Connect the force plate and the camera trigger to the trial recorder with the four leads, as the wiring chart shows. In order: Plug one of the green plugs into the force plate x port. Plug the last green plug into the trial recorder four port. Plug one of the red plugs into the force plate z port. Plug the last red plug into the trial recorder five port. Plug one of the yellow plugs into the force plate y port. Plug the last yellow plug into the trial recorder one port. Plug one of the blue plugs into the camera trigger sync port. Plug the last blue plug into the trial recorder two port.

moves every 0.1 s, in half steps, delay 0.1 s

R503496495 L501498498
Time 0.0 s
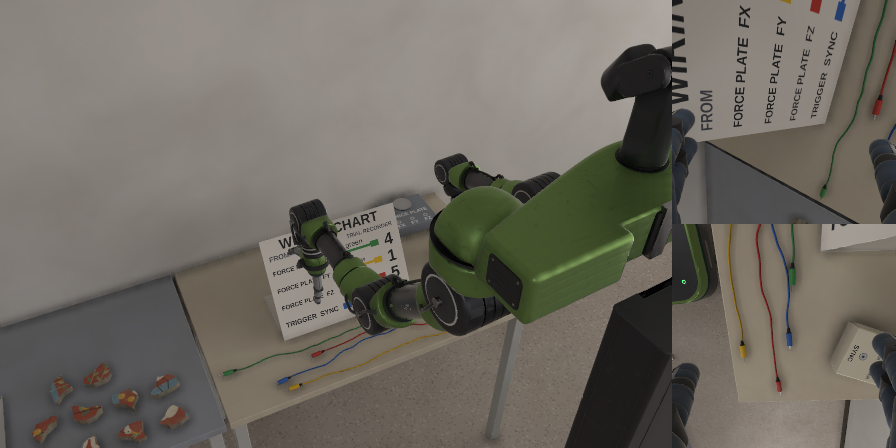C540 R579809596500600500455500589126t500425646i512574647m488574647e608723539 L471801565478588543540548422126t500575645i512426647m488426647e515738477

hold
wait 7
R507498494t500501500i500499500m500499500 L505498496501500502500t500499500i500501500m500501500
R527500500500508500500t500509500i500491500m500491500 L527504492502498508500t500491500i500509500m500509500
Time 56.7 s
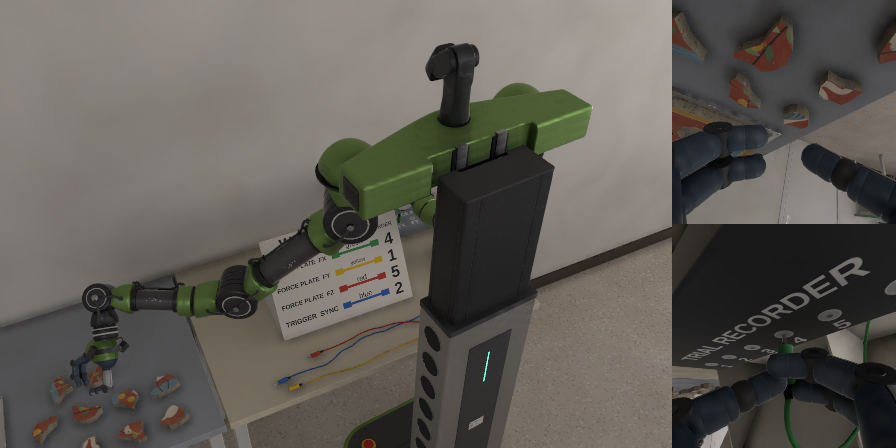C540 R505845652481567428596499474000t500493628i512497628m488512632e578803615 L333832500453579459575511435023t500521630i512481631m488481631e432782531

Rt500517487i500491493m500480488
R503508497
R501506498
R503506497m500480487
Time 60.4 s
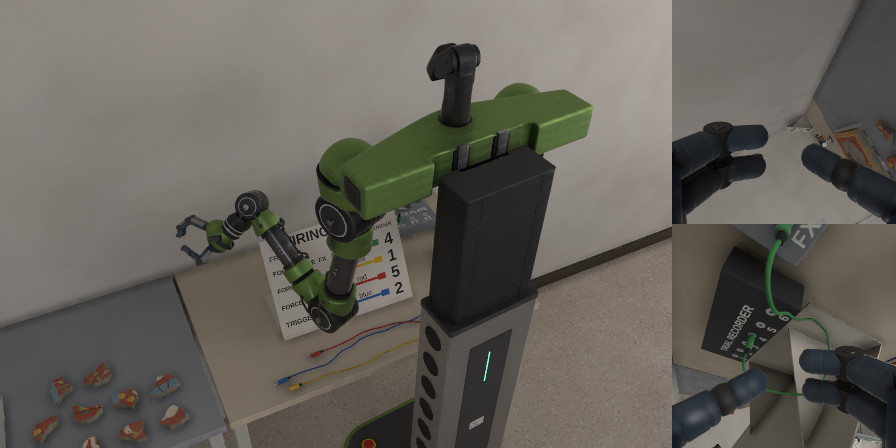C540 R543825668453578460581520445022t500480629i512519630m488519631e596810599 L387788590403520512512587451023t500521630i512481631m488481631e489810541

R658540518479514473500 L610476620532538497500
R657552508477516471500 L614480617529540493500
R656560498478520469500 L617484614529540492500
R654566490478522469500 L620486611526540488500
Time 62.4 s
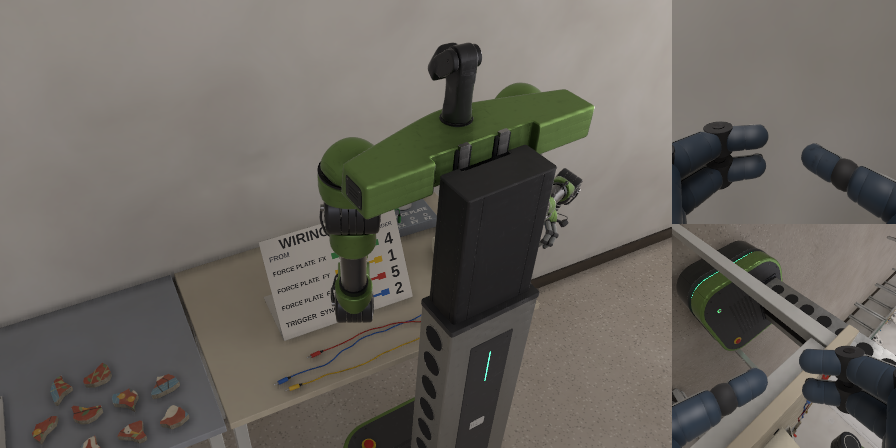C540 R660867652469556423536433436022t500480629i512519630m488519631e631797620 L496778661474516595530595492023t500521630i512481631m488481631e502810545

R541502477 L661522501496540478500
R521500487497494497500 L659530495491540478500
L657538487488538481500
L655548480486538481500
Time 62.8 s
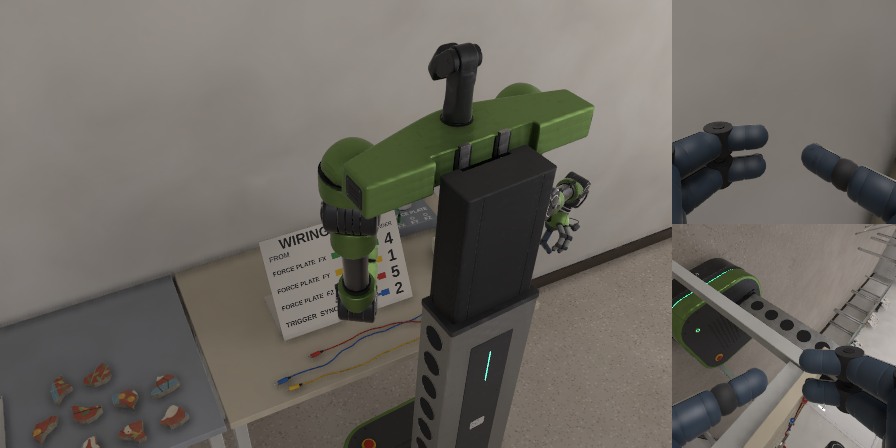C540 R669868648475551418537427443022t500480629i512519630m488519631e637792624 L522781662496519598539591484023t500521630i512481631m488481631e504810546

L650558473482536482500
L646568465481536485500
L638578459478534488500
L632586453476532488500
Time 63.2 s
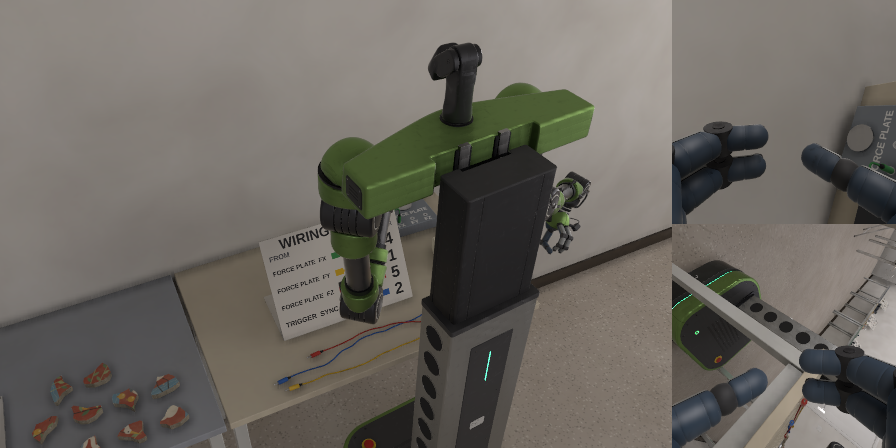C540 R670868648476551418538427443022t500480629i512519630m488519631e637792624 L550791658519528594543584466023t500521630i512481631m488481631e507810545

L626592446474532491500
L620596442472530491500
L615600437471530494500
L611602432472528496500
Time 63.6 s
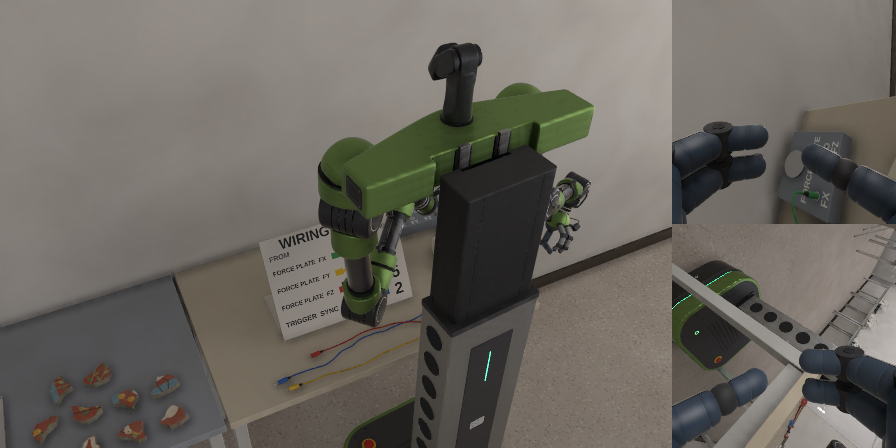C540 R670868648476551418538427443022t500480629i512519630m488519631e637792624 L568803651534538586541577450023t500520630i512481631m488481631e508810544

L606604427472528498500
L602604422472526498500
L597604419473526500500
L596604415473526500500
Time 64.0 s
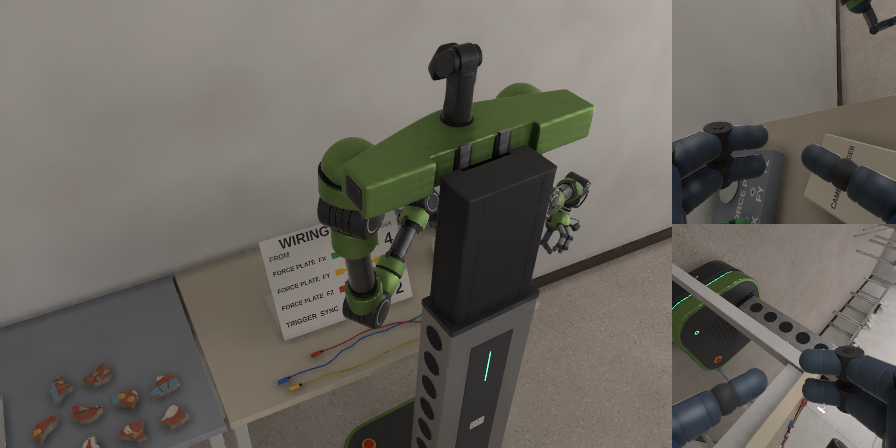C540 R670868648476551418538427443022t500480629i512519630m488519631e637792624 L588822639548550572533566432023t500521630i512481631m488481631e510810542

L592602415473526502500
L589600411475526501500
L586596410476524503500
L584592411478524502500
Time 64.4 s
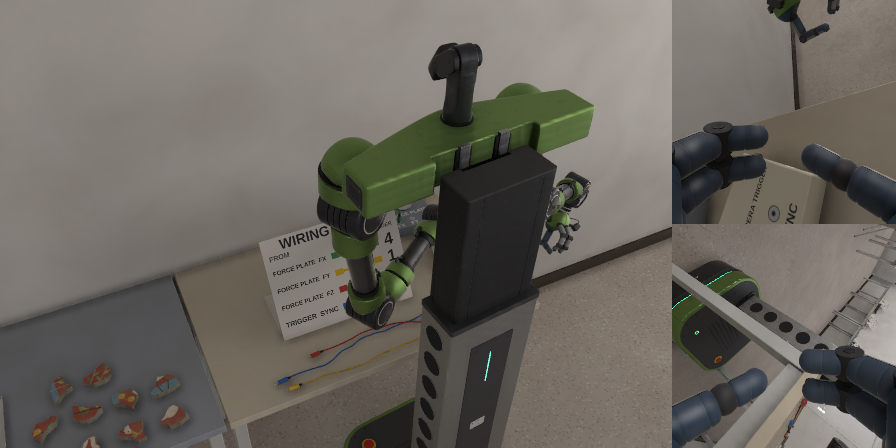C540 R670868648476551418538427443022t500480629i512519630m488519631e637792624 L601837627555559559523557421023t500520630i512481631m488481631e512810543

L577584415480522502500
L569572421482520501500
L556556434486516502500
L543542448490512501500
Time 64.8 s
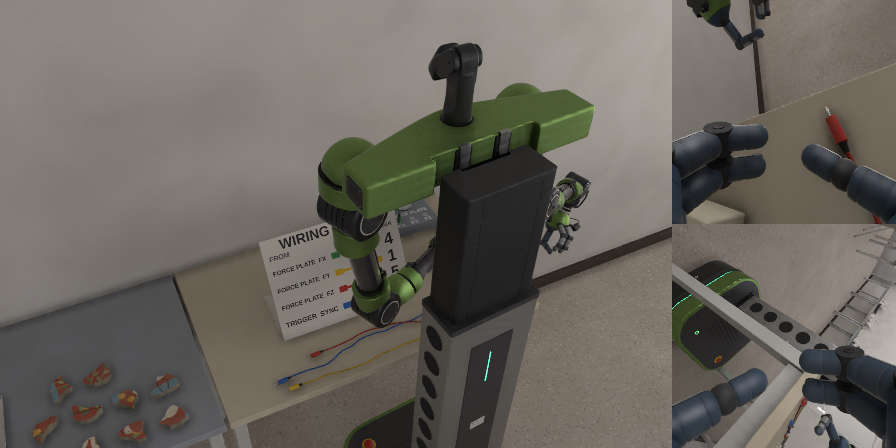C540 R670868648476551418538427443022t500480629i512519630m488519631e637792624 L614851614561566545513547413023t500521630i512481631m488481631e516809544

L526526467494508502500
hold
hold
hold
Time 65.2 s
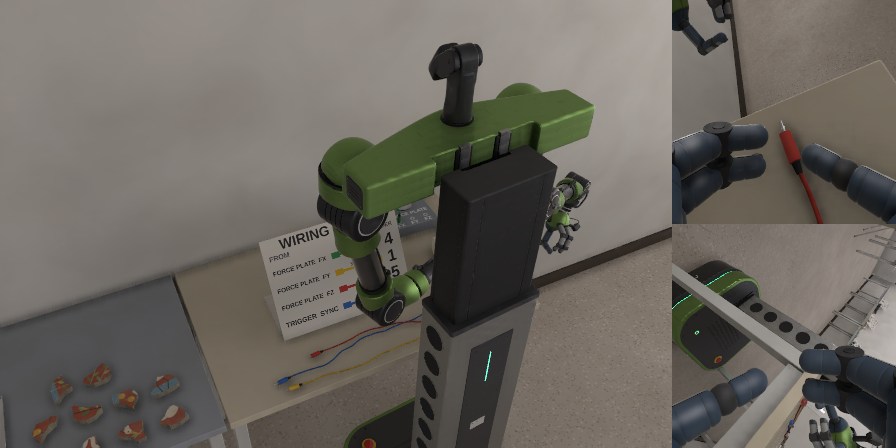C540 R670868648476551418538427443022t500480629i512519630m488519631e637792624 L620857607563568538508544410023t500520630i512481631m488481631e519809545

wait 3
R497496497 L499500496
L497500497
hold
R497498497 L497500497
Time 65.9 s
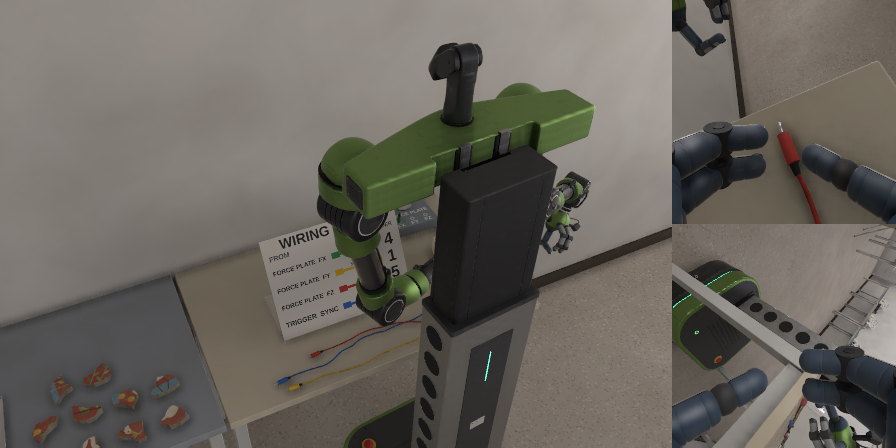C540 R669868648476551418538427443022t500480629i512519630m488519631e637792624 L620857607563568538507543410023t500520630i512481631m488481631e519809545

hold
hold
hold
L502506499t500495500i500505500m500505500
L504516501499498498500t500497499i500503499m500503499
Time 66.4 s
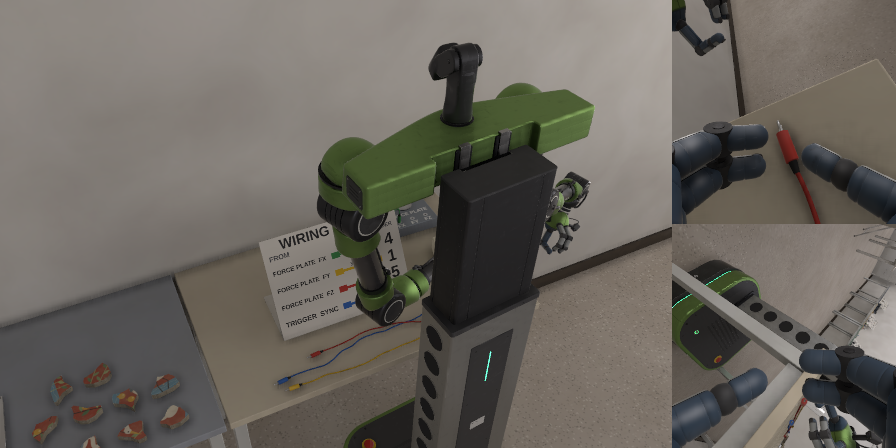C540 R669868648476551418538427443022t500480629i512519630m488519631e637792623 L620857607563568538507543410021t500519630i512482631m488482631e519809545

L505522503t500490494i500507496m500508496
L505522503t500497499i500502499m500502499
L502520499t500493497i500506498m500505498
L500516500t500501501i500500501m500500501
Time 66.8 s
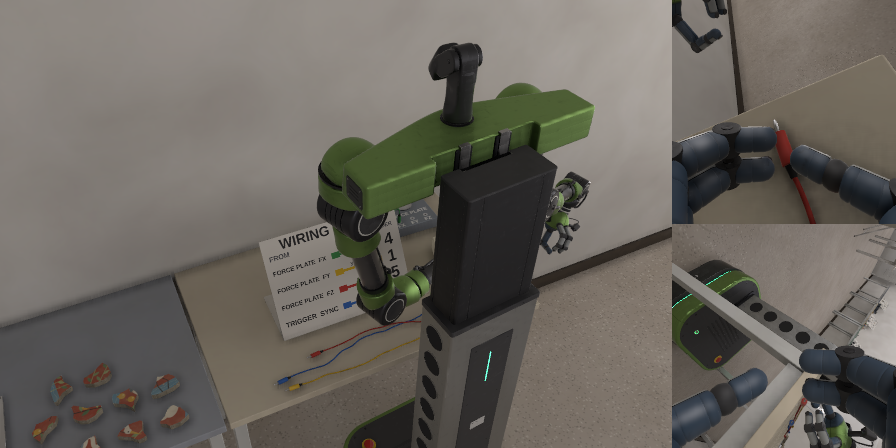C540 R669868648476551418538427443022t500480629i512519630m488519631e637792623 L621860608563568538508543410009t500513627i512487629m488487629e519808545

L499514498t500503503i500498502m500498502
L499510498t500504503i500497502
L499508498
L499506498
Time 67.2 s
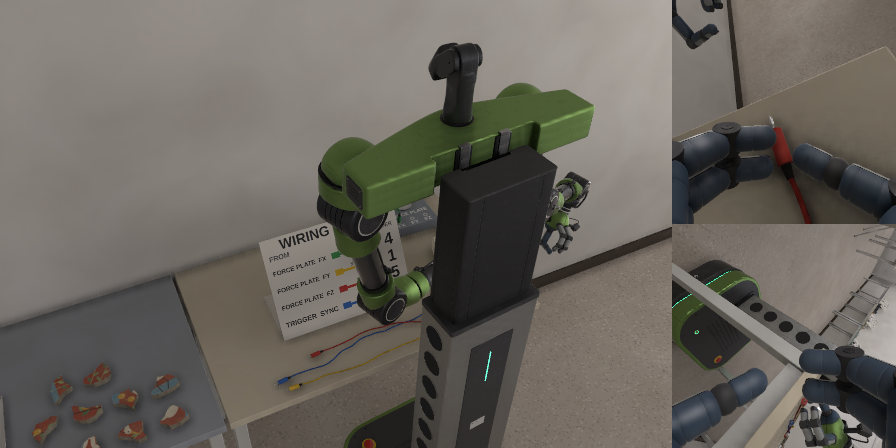C540 R669868648476551418538427443022t500480629i512519630m488519631e637792623 L621863608563568538509543410012t500515629i512486630m488486631e519808545

hold
L499504496
Lt500501500
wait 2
Lt500502501
hold
Lt500503502
Lt500497501i500505500m500505500
L498504499t500496501
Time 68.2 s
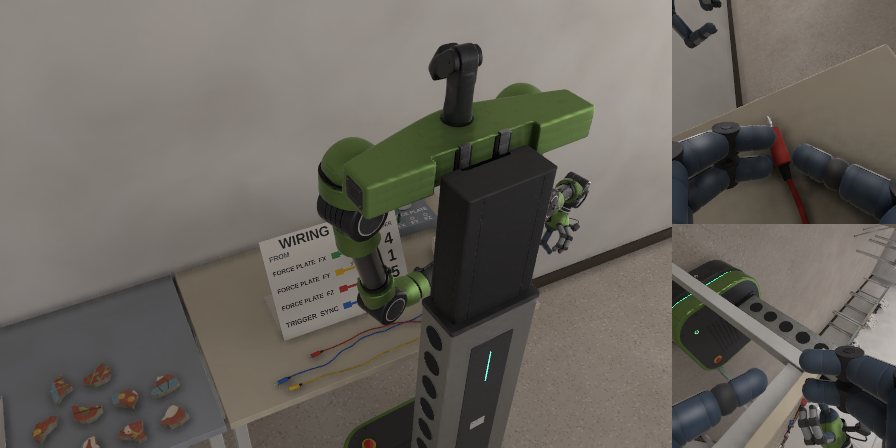C540 R669868648476551418538427443022t500480629i512519630m488519631e637792623 L621863608563568538509543410012t500514629i512486631m488485631e520808545

Lt500496501i500505500m500505500
Lt500496501i500505500
L499502498t500501500i500505500m500501499
Lt500500499i500500499m500502499
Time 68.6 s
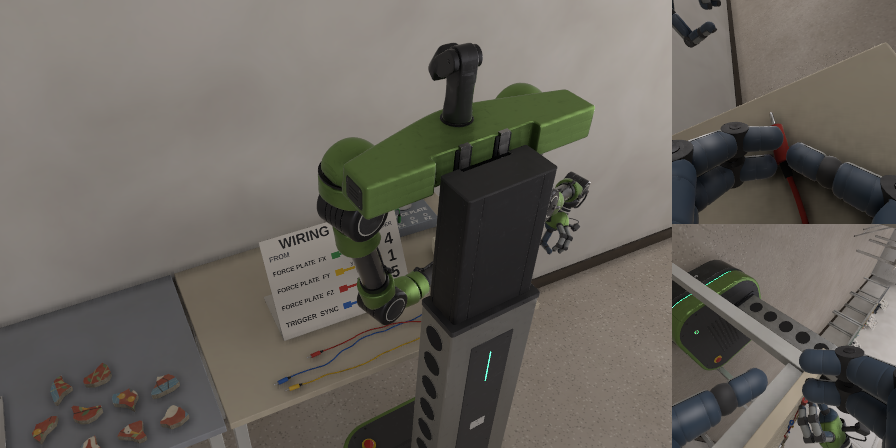C540 R669868647476551418538427443022t500480629i512519630m488519631e637792623 L621864608563568538509543410003t500510629i512491631m488488632e520808545

Lt500493495i500504497m500508495
Lt500486490i500509493m500514492
Lt500483487i500513492m500518489
L499496498t500485489i500509494m500518488
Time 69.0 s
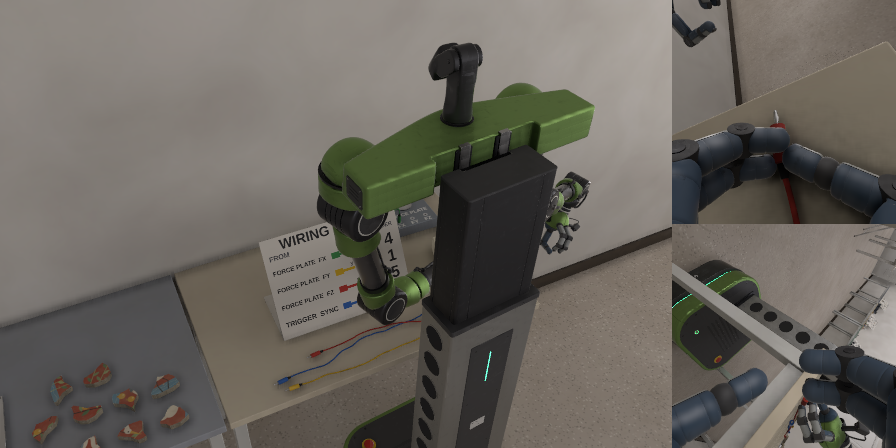C540 R669868648476551418538427443022t500480629i512519630m488519631e637792624 L621864608563568538509543410000t500507627i512497628m488488632e520808545

L499490498i500507496m500520488
L499484498t500489493i500504498m500518489
L499478498t500492497i500501500m500515492
L499472498t500496499i500498501m500512493
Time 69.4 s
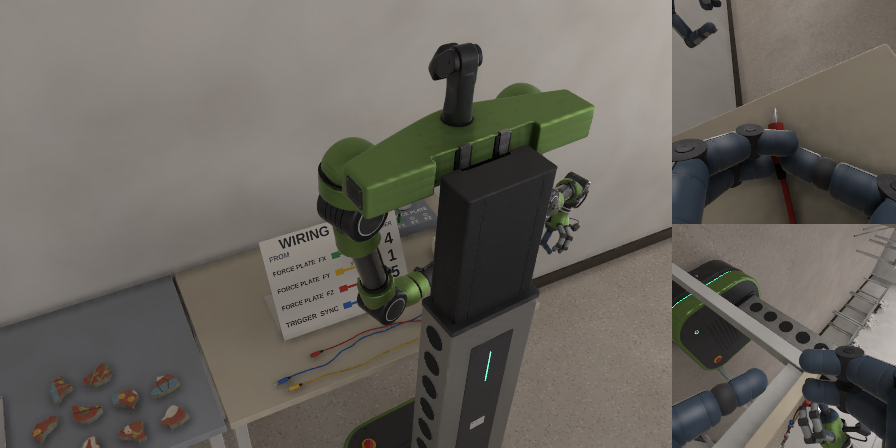C540 R669868648476551418538427443022t500480629i512519630m488519631e637792623 L621863608563568538509543410000t500506626i512500626m488488632e519808545

L499468498t500495498
L499464496
L499464498
L499466498
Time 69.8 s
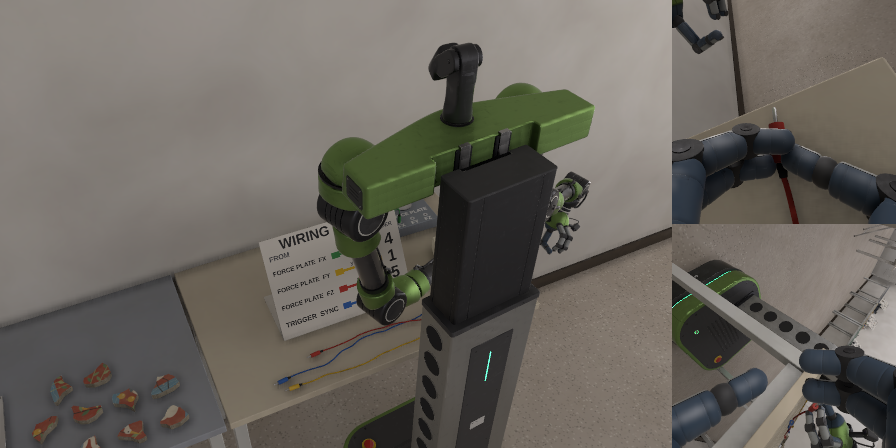C540 R669868648476551418538427443022t500480629i512519630m488519631e637792623 L621859608563568538509543410000t500507628i512498628m488488632e519808545

L499472498
hold
hold
hold
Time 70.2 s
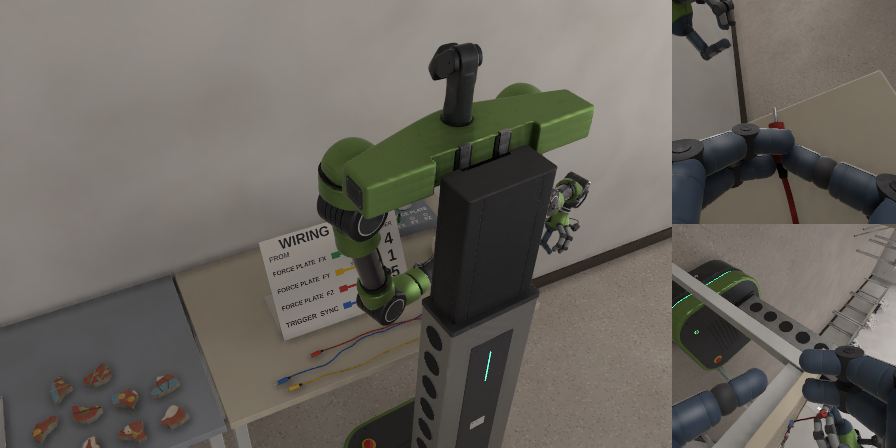C540 R669868648476551418538427443022t500480629i512519630m488519631e637792623 L621854608563568538509543410000t500507628i512498628m488488632e519808545

hold
L492488515507504504500
L484476532515510510500
L473462552523518516500
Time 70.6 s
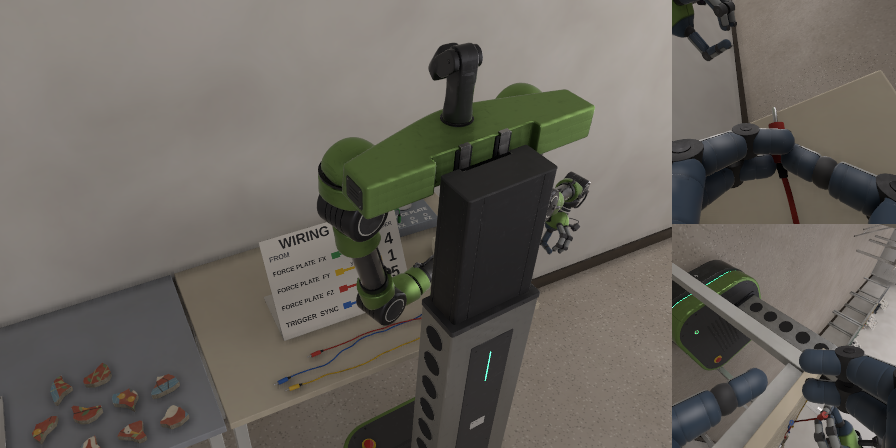C540 R669868648476551418538427443022t500480629i512519630m488519631e637792623 L620853609563568539507545411000t500507628i512498628m488488632e519808545

L469456563527522521500
L465454571530526525500t500496498i500501499m500513491
L463456573533526528500t500495498i500502499
L461460572532526530500
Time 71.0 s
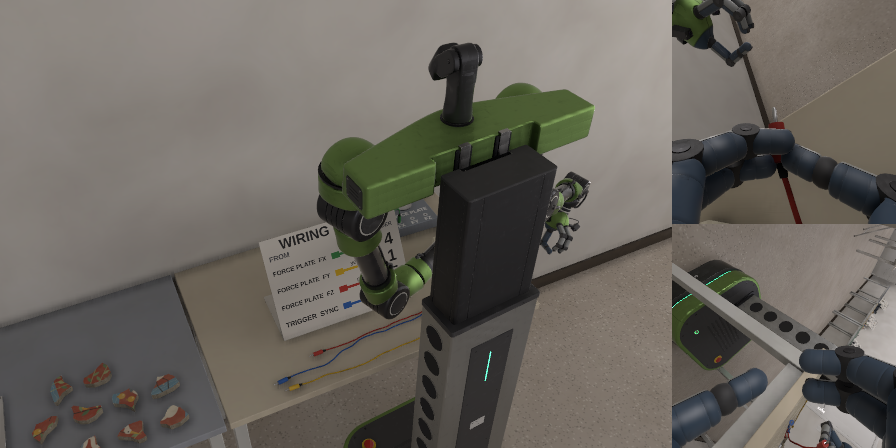C540 R669868648476551418538427443022t500480629i512519630m488519631e637792623 L615847619560569541491557418000t500507628i512498627m488488632e522807549

L461462572532524532500t500494497i500502499m500514491
L461464572532524532500
L460466570532524532500
L460468570530524533500t500492495i500503498m500516489
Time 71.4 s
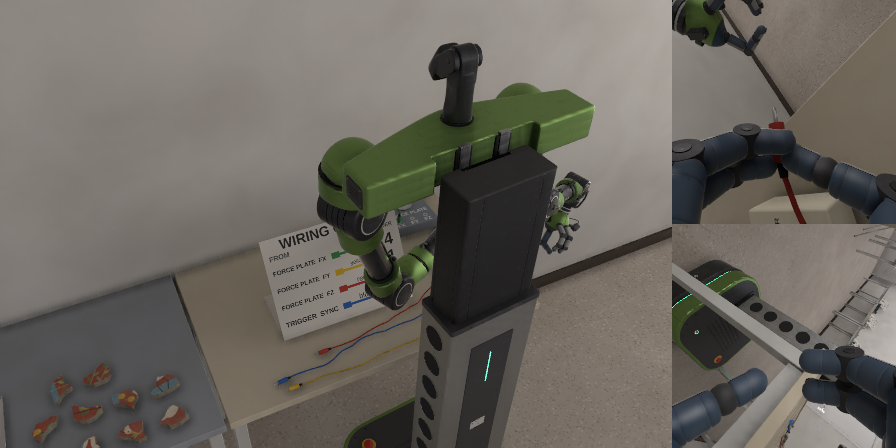C540 R669868648476551418538427443022t500480629i512519630m488519631e637792623 L609841631554570545470567432000t500507628i512498627m488488632e525805554

L460472568531524535500t500490494i500505497m500517488
L459474566531522535500t500493497i500502499m500515490
L460478564531522535500t500495498i500501500m500514491
L460480564531522535500t500493497i500502499m500515490
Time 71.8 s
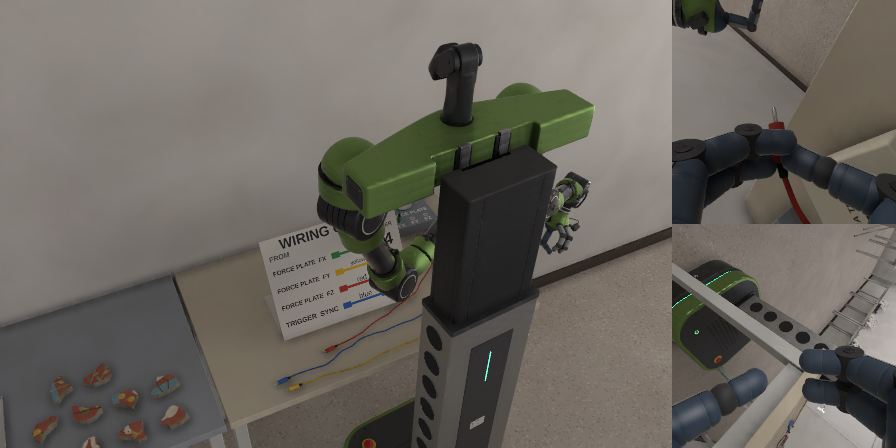C540 R669868648476551418538427443022t500480629i512519630m488519631e637792623 L602836643547572551447569451000t500507628i512499627m488488632e529802560

L460482562529524535500t500496499i500500499m500513491
L459484560529524535500
L461486557527524536500t500494497i500501499m500514490
L460488556527522536500t500495497
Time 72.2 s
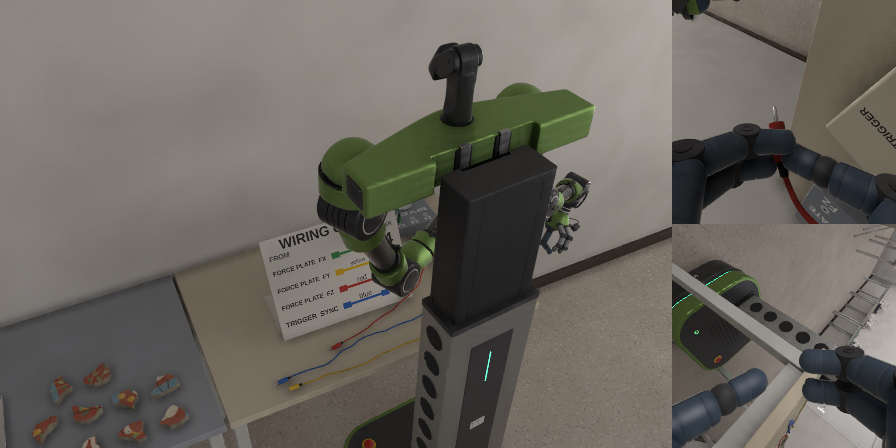C540 R669868648476551418538427443022t500480629i512519630m488519631e637792623 L595834654540572556429564470000t500507628i512498627m488488632e530801563

L462490555528522538500t500493496i500503498m500515489
L461492553526522538500
L463494551526524538500t500496499i500500499m500513491
L462496549526524538500
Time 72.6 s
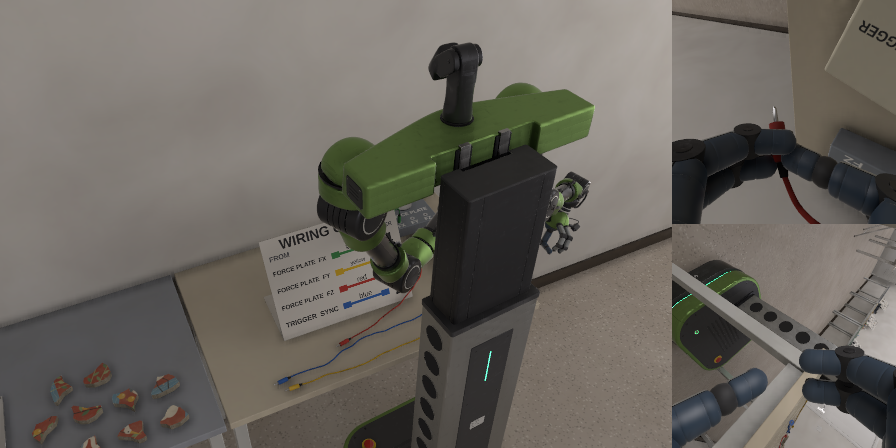C540 R669868648476551418538427443022t500480629i512519630m488519631e637792623 L590833662534571561416552486000t500507628i512499627m488488632e531800564

L462498549525524536500
L464502546525524536500t500495497i500501499m500514490
L464504546523524537500t500495498i500501500
L465506544523526537500t500496498m500513490
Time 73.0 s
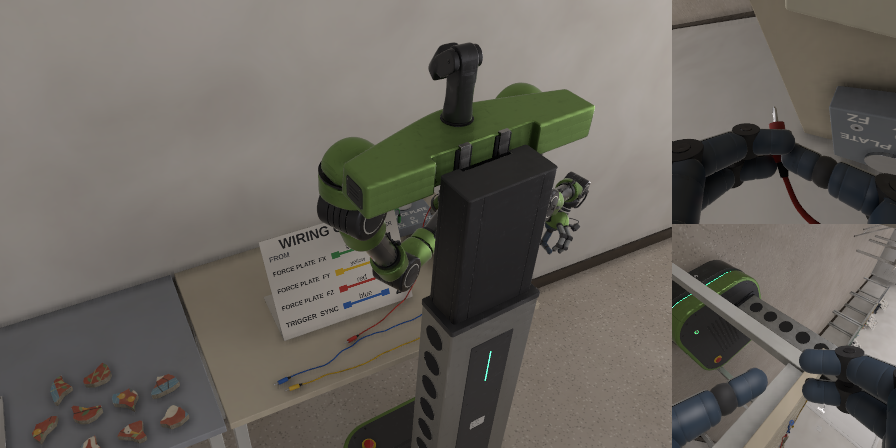C540 R669868648476551418538427443022t500480629i512519630m488519631e637792623 L584833670529569566406535504000t500507628i512498627m488488632e530799565

L465508544524526539500t500492495i500502500m500511495
L464510542523526537500
L464510540523526537500t500490493i500503498m500513493
L462512540523526537500t500492495i500502499m500512494
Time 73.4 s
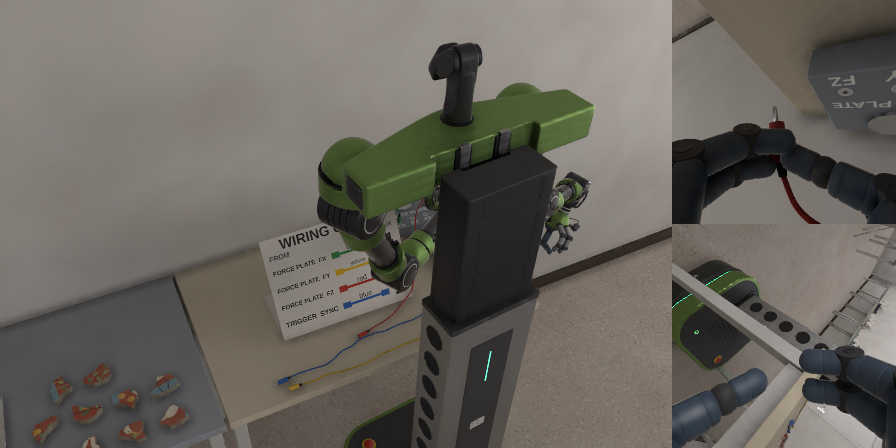C540 R669868648476551418538427443022t500480629i512519630m488519631e637792623 L578835678524566571403511523000t500506628i512499628m488488633e529800565

L459512539521526537500t500491493i500503498m500513492
L459514537521526536500t500492495i500502499m500512493
L460514533518524534500t500491494i500503499m500514493
L462516526516520527500t500493495i500501499m500512493
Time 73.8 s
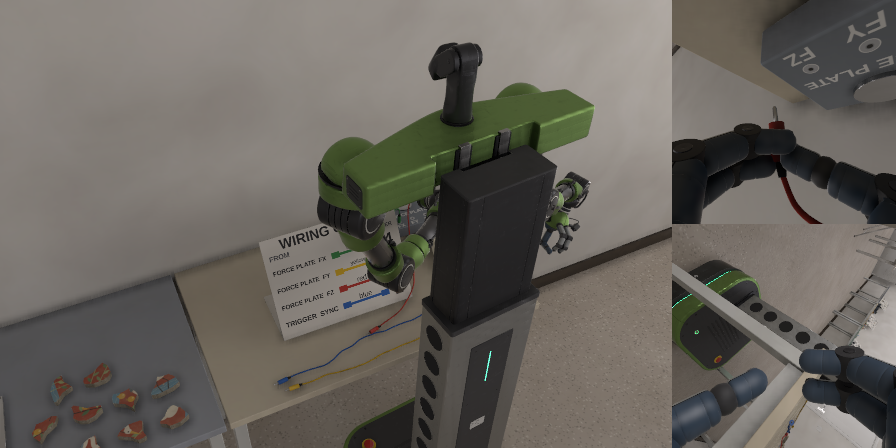C540 R669868648476551418538427443022t500480629i512519630m488519631e637792623 L572837684522563575407491535000t500506628i512499627m488488633e527801565

L468514518513514521500
L478510509508508512500
hold
hold
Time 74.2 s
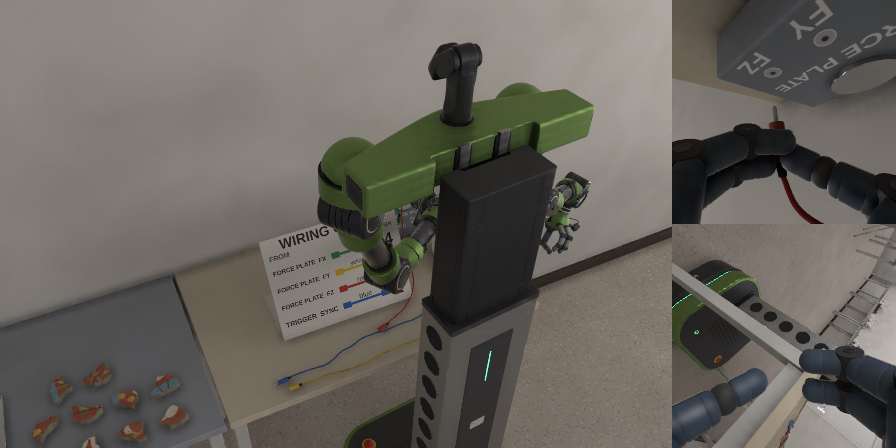C540 R669868648476551418538427443022t500480629i512519630m488519631e637792623 L567839687520561577412478541000t500506628i512499627m488488632e524802565

hold
hold
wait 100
L499504498
L498510499499500498500
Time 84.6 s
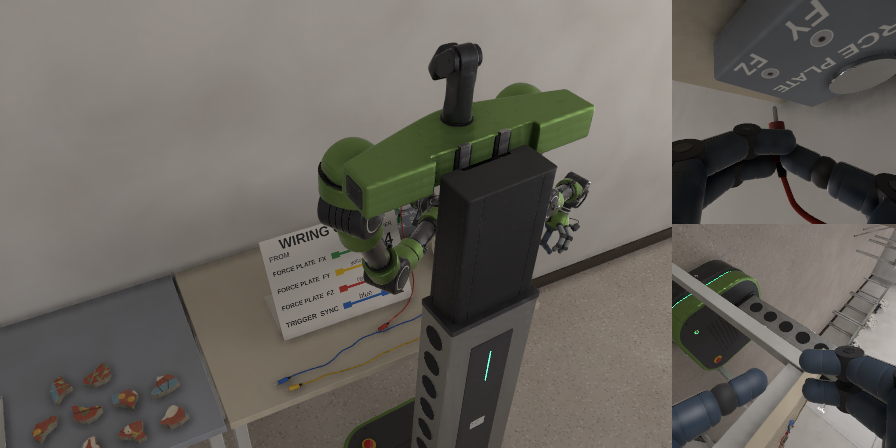C540 R669868648476551418538427443022t500480629i512519630m488519631e637792623 L567839687520561577412478541000t500506628i512499627m488488632e524802565

L498518501
L498520499499498496500
L498520499
L498518499
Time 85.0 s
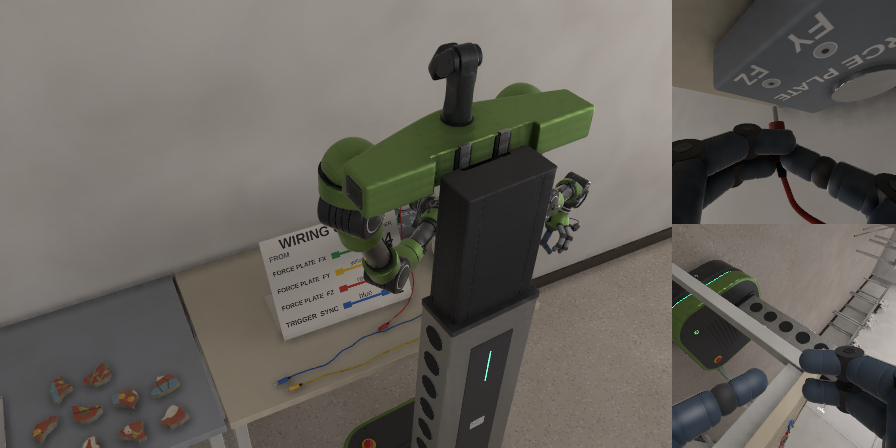C540 R669868648476551418538427443022t500480629i512519630m488519631e637792623 L567842688521561577411479541000t500506628i512499627m488488632e524801565

L499514498
L499510498
hold
hold
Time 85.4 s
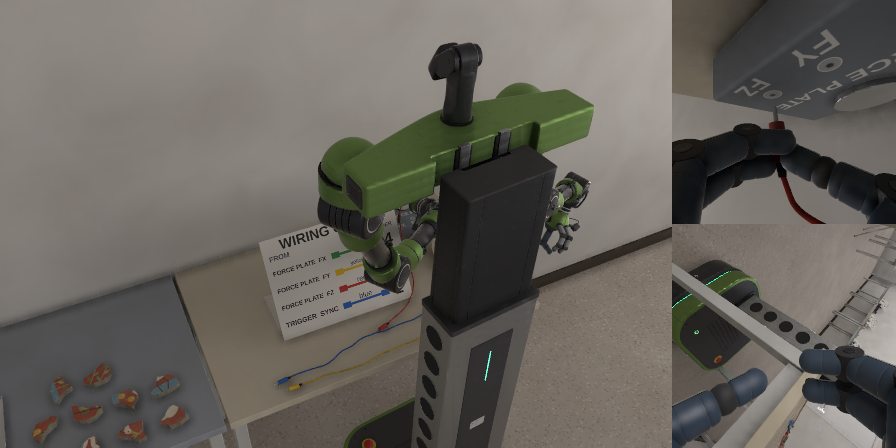C540 R669868648476551418538427443022t500480629i512519630m488519631e637792623 L567845688521561577411480540000t500506628i512499627m488488632e525801566

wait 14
L499500496502500499500
L499502496
L499506496
L499508496501500498500
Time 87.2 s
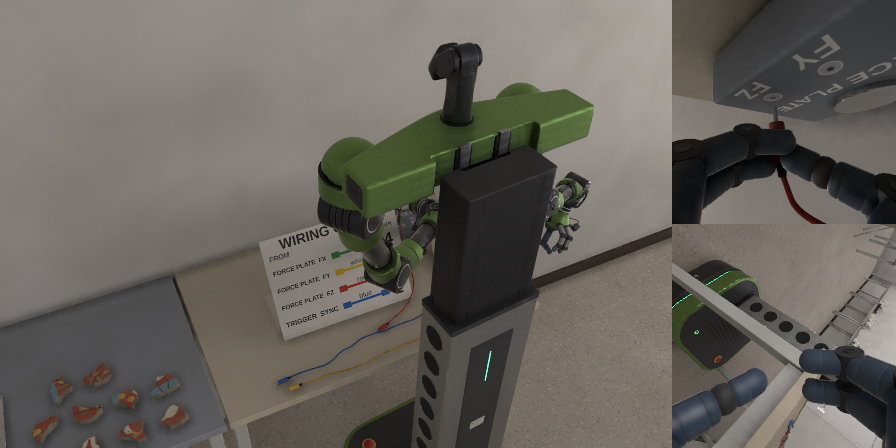C540 R669868648476551418538427443022t500480629i512519630m488519631e637792623 L567845688521560577411480540000t500506628i512499627m488488632e525801566

L499508498
L499508498
L499508498
L499508498
